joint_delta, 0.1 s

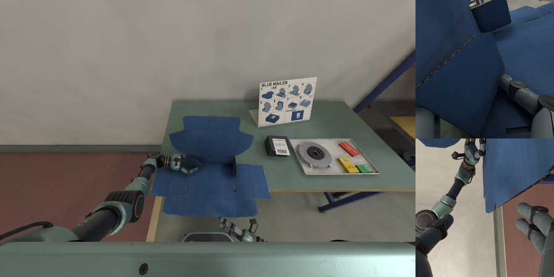R joints -41 4 90 113 -64 42, 218 -65 828, 52 85 -8, 0 -10 -100, 84, tips 0 -51 146, 12 50 147, -12 50 147. L joints 25 5 37 80 -83 -49, 512 67 823, 7 -96 -28, -93 4 -37, 39, tips 0 27 144, 12 -30 147, -12 -26 147. Torso joints 789. Base. Head 0 52. Camera 123 1 1545, 62 0 -78, 0 -100 0

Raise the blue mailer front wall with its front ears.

R518502545445524600499t500500500i500500500m500500500 L499499486496514478505t500508502i500506500m500500500 B500500500 E499500
